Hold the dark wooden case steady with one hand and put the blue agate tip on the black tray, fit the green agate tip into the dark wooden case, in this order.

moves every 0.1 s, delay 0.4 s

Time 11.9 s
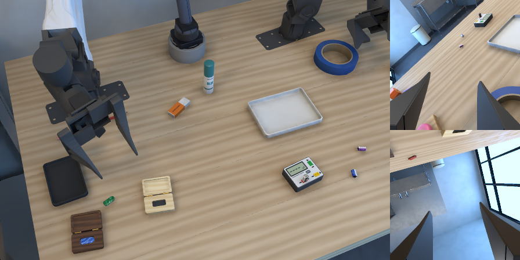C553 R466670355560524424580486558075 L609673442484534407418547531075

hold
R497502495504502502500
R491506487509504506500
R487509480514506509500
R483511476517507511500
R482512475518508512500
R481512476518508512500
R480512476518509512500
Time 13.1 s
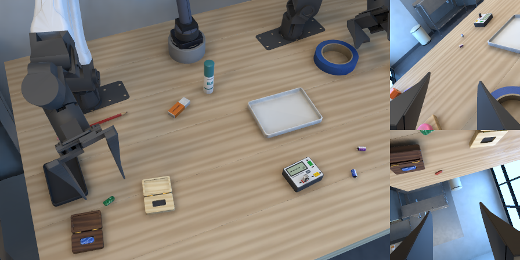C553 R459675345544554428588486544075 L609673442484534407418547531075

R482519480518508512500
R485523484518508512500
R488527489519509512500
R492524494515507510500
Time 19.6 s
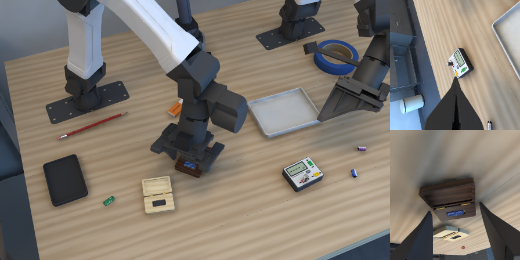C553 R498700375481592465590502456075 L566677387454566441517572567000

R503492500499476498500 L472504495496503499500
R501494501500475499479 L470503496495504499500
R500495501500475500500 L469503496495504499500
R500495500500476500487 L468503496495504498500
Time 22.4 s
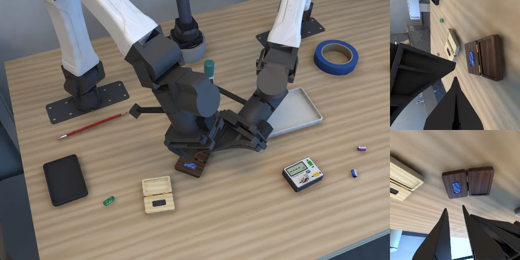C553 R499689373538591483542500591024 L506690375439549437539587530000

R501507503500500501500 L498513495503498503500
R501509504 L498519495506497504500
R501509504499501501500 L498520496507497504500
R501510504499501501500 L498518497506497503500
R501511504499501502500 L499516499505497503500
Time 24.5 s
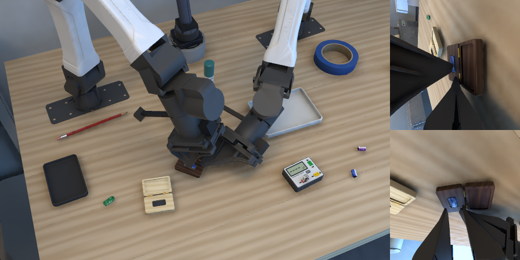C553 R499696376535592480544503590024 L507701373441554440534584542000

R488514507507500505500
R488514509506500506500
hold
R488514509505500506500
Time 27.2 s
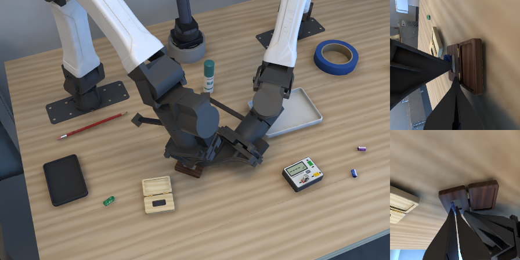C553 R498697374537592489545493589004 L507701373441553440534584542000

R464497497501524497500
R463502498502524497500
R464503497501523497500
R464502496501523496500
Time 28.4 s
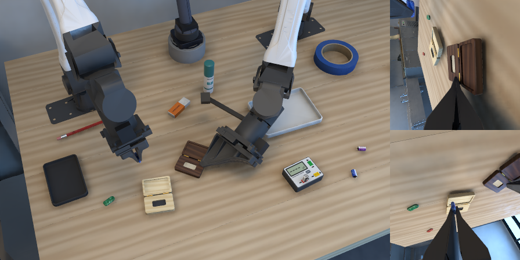C553 R470688370530588464591484537004 L507701373441553440534584542000

R463501499501523496500
R463501500502523496500
R464502499502523495500
R464503498502523495500
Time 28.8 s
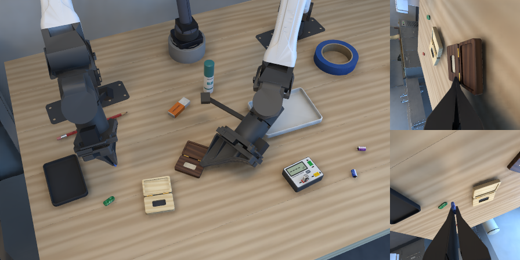C553 R458688369523587457597480511004 L507701373441553440534584542000

R464504498501523495500
R466506498501523496500
R471513498501523496500
R478518499501521496500
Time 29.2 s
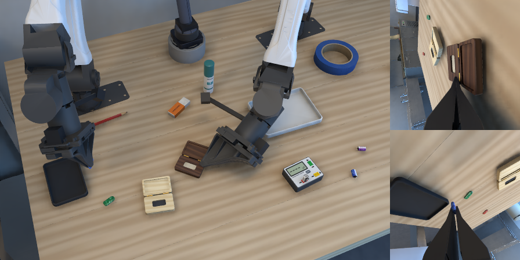C553 R445689368514587453596476484004 L507701373441553440534584542000

R486517500501516497500
R493511500500510498500
R497505499
hold
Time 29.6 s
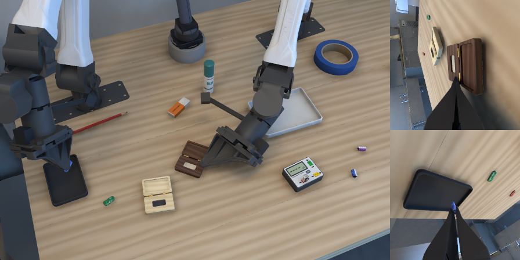C553 R433690367505587451587472459004 L507701373441553440534584542000

hold
hold
R501507499
R502512497
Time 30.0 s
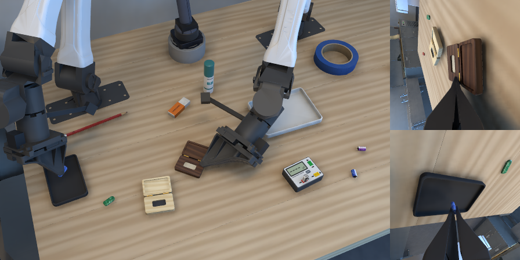C553 R430694366500587451579469447004 L507701373441553440534584542000

R502516497
R502515497500500500512
R501511499
hold
hold
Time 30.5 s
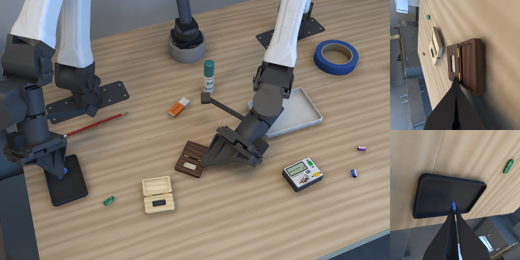C553 R430696366500587451579469447004 L507701373441553440534584542000

hold
hold
R501497508503501500500
R503488512505501501500
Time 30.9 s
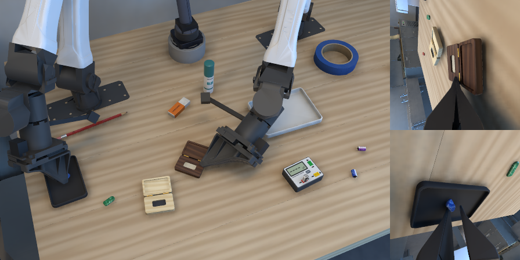C553 R430699364500586449579468448016 L507701373441553440534584542000

R513479507508504503500
R524474495511507505512
R535478483513509507500
R540487477515510508500
R543496474516510508500
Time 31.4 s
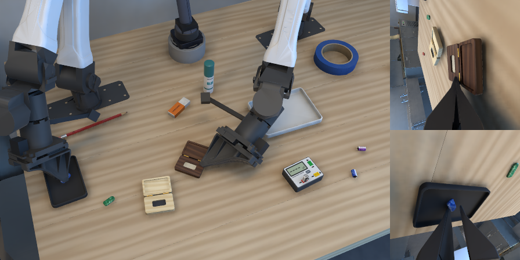C553 R431698366500587451579470446016 L507701373441553440534584542000

R543503474516510508500
R535511478514509507500
R525518485511507506500
R513517492508504504500
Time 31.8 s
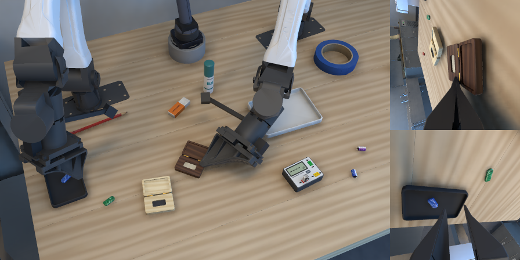C553 R441691363491593465575483436028 L507701373441553440534584542000

R505511497
hold
R501501498
hold
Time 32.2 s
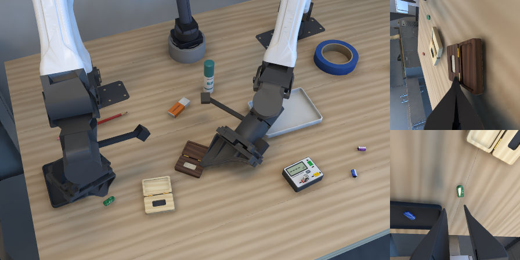C553 R453693355481597483568500427028 L507701373441553440533584542000

hold
R501505496499501501500
R501511494499502501500
R501515495499503501500
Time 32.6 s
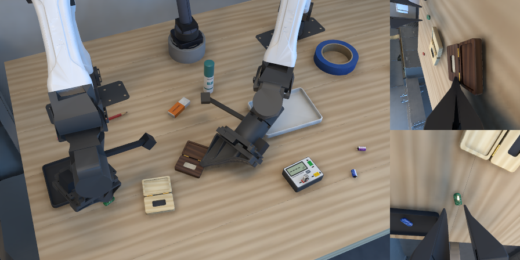C553 R454696355479597487567504426028 L506701373441553440534584542000

R501516498
R500513500500502501500
hold
hold
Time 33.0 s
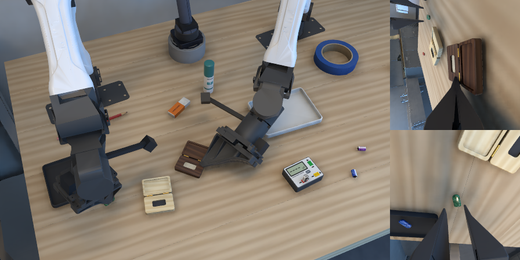C553 R454698354479597487567504425028 L507701373441553440533584542000

hold
R500507501500501501497
hold
R499507502501501501497
hold
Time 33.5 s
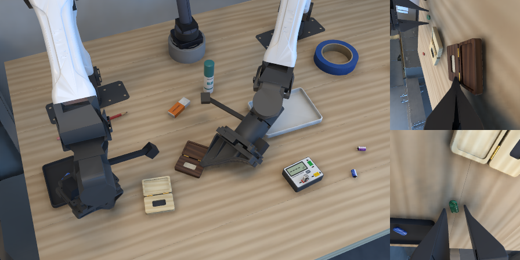C553 R455701353478597486565504424028 L507701373441553440533584542000

R499507503501500501497
hold
R498507503501501502497
hold
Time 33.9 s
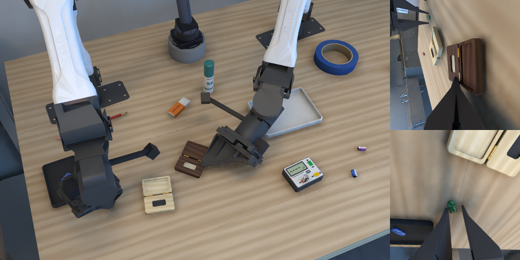C553 R455701352478597485565503424022 L507701373441553440533584542000

R497507504502500501497
R497507504502500501500
R498507505503500501497
hold
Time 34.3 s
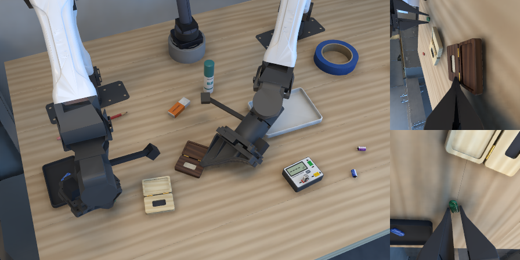C553 R455701352478596485565503424016 L507701373441553440533584542000

hold
hold
R499499506503497501500
R500490506503494501496
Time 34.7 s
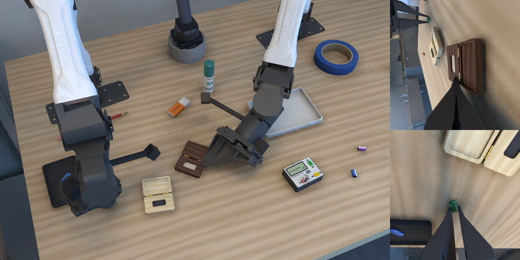C553 R455701352478596484565502424012 L507701373441553440533584542000

R503484506503488501509
R508480504501482500500
R514481504499478499500
R517485506499477499500
R519489508500477499500
R520492508500477499500
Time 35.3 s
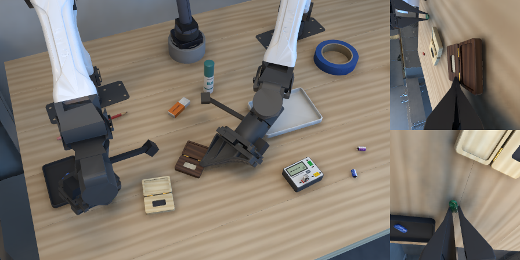C553 R455699354478597486569506428011 L507701373441553440533584542000

R521494508501477498500
R522495508500476498500
R522496508500477498500
R522496508500477499500
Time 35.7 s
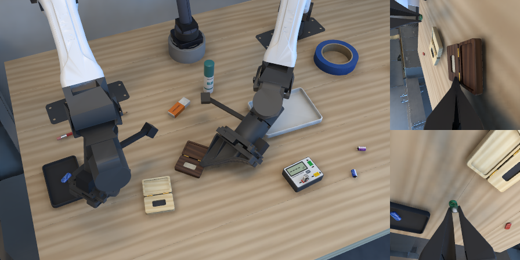C553 R460694356483597481585505448012 L507701373441553440533584542000

R523498508500477499500
R524498508500476499500
R524498508500476498500
R523498509500476498500
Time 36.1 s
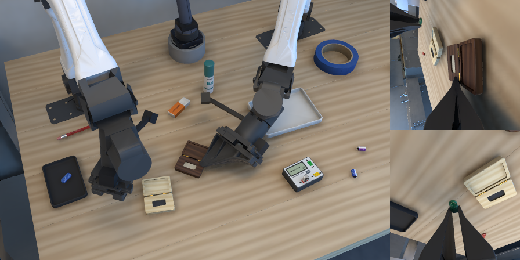C553 R467693359490597479596504473012 L507701373441553440533584542000

R522499510500477499500
R523498510500477499500
R523498510500477499500
R523498510501476499500
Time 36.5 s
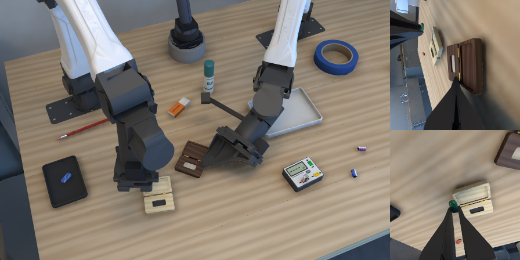C553 R474693362497597478600503500012 L507701373441553440533584542000

R522499510501476499500
R522499510501477499500
R522499510501477499500
R522498510501477498500
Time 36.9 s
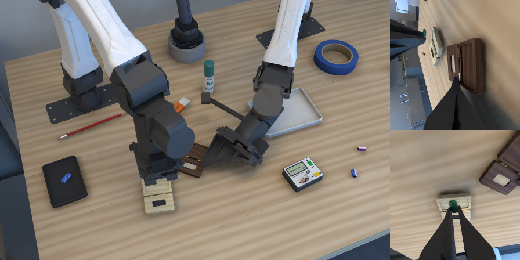C553 R481692366504598478596502527012 L507701373441553440533584542000

R521499510500477498500
R520501510500476499500
R521504509500476499500
R521508508501477499500
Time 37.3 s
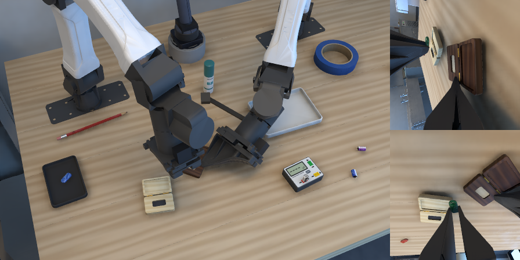C553 R488692369510598482585501552012 L507701373441553440533584542000

R517512506501477499500
R511515504501478499500
R507512502500483499500
R504509501500489499500
